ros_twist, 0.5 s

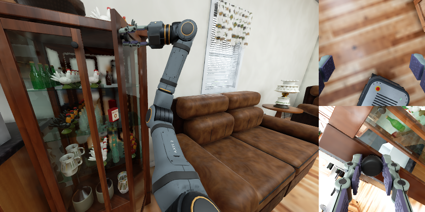R 370 -484 1409, 98 21 -1, 12 -55 -83, 29. L 386 330 1002, 45 16 -88, 44 -89 6, 106. Camera 85 -88 1265, 33 -90 -27, -94 -35 0

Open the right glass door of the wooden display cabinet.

right_twist: {linear: {x: -0.145, y: -0.082, z: -0.003}, angular: {x: 0.10, y: -0.24, z: 0.25}}
right_gripper: {position: 0.023}
left_twist: {linear: {x: -0.001, y: 0.000, z: 0.001}, angular: {x: 0.00, y: 0.00, z: 0.00}}
left_gripper: {position: 0.106}
